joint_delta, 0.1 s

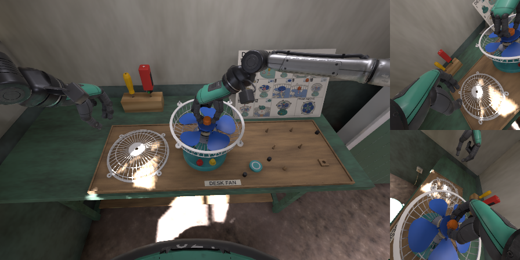R joints 92 41 -103 96 110 -46 -35, 468 -40 1033, 0 -1 -100, 17 99 -1, 23, tips 16 27 125, 24 65 126, 7 66 125, -10 40 66, -21 39 60. L joints 63 86 -64 133 64 -60 40, 410 253 1090, 0 0 -100, -98 22 0, 23, tips 15 -28 124, 24 -66 125, 7 -65 126, -10 -40 66, -21 -39 60. Torso joints 375. Base. Head 0 49. Camera 87 -1 1429, 64 0 -76, 0 -100 0

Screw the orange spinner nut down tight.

R552510437548435569661498t499504499i499498499m499499499r500500500l500500500 L501501501502501499500499t500500500m500500500r500499500l500500499 B500500500
